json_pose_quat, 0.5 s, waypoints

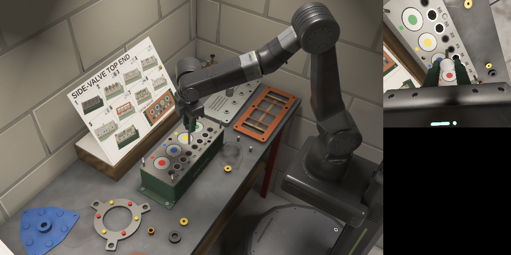R 488 256 239, 0 -1 -100, -92 40 0, 28. Base. Camera -27 996 1149, 39 -58 -71, -82 -57 0
{"arm": {"position": [0.488, 0.256, 0.239], "rotation": [0.003, 0.548, -0.837, 0.004], "gripper": 0.028}, "base": [0.000, 0.000, 0.000]}

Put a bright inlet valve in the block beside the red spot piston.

{"arm": {"position": [0.479, 0.340, 0.218], "rotation": [0.001, 0.548, -0.837, 0.001], "gripper": 0.000}}
